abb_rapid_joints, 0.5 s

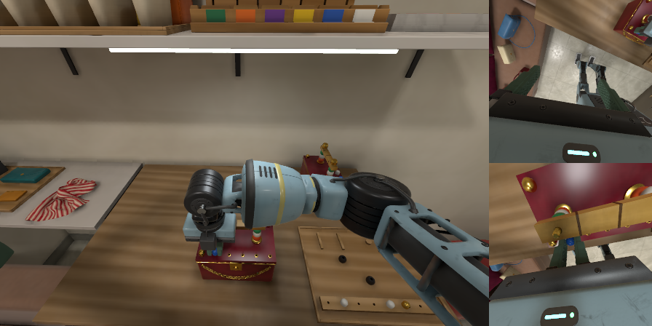R joints 93 8 -87 92 -104 92 -88, 422 34 929, -1 0 -100, -15 -99 0, 15. L joints 133 69 -75 130 -56 112 -111, 289 301 1205, 0 0 -100, 0 -100 0, 110. Torso joints 474. Base. Head -7 37. Camera 153 -11 1409, 79 -10 -60, -12 -99 0
T_ROB_R: MoveAbsJ [92.9,8.1,-86.5,92.5,-103.7,91.8,-87.6], vmax, fine, tool0;
T_ROB_R: g_MoveTo 14.9;
T_ROB_L: MoveAbsJ [132.5,69.2,-75.2,130.2,-56.4,111.8,-111.1], vmax, fine, tool0;
T_ROB_L: g_MoveTo 110.0;
Set_torso [474.4];
Set_base [0.0,0.0,0.0];
Set_head [-6.9,37.2];

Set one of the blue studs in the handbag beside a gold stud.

T_ROB_R: MoveAbsJ [92.4,8.1,-87.1,92.2,-104.3,91.1,-87.8], vmax, fine, tool0;
T_ROB_R: g_MoveTo 0.0;
Set_head [-7.0,37.2];
